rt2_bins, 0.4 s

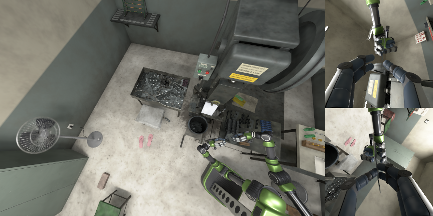R 378 472 1036, -75 57 -33, -56 -30 77, 0, tips 0 -9 143, 12 4 145, -12 4 146. L 311 524 996, 62 -55 56, 74 16 -65, 20, tips 0 19 145, 12 -18 147, -12 -18 147. Base. Camera -38 898 2167, 21 27 -94, 61 -79 -9

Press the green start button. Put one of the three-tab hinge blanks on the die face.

0 128 128 99 128 128 128 255 128 128 128 128 128 128 128 128 128 128 128 99 128 128 128 214 128 128 128 128 128 128 128 128 128 128 128 128
